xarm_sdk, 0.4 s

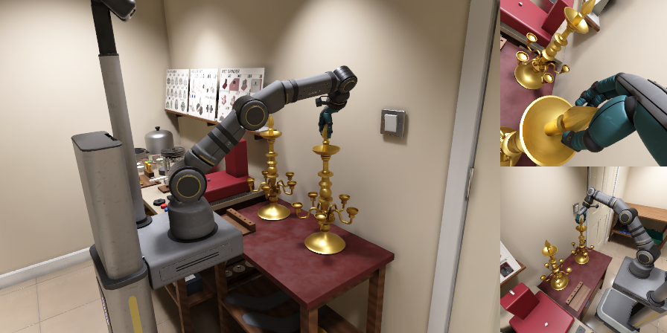R 576 -37 441, 0 0 -100, 43 91 0, 36, tips 13 15 104, 20 63 105, 5 64 106. Base. Camera -271 -860 704, 51 80 -31, 83 -55 -6
arm.set_servo_cartesian([575.9, -37.0, 440.5, -179.9, 0.2, 154.8])
arm.set_gripper_position(375)
arm.move_thumb(12.5, 15.4, 104.4)
arm.move_index(20.0, 63.3, 105.3)
arm.move_middle(4.8, 63.7, 105.5)
base.move(0.0, 0.0, 0.0)

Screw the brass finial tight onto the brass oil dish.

arm.set_servo_cartesian([575.0, -36.8, 440.5, -180.0, 0.0, 155.0])
arm.set_gripper_position(293)
arm.move_thumb(12.5, 20.9, 104.4)
arm.move_index(20.0, 57.8, 105.3)
arm.move_middle(5.8, 57.7, 105.5)
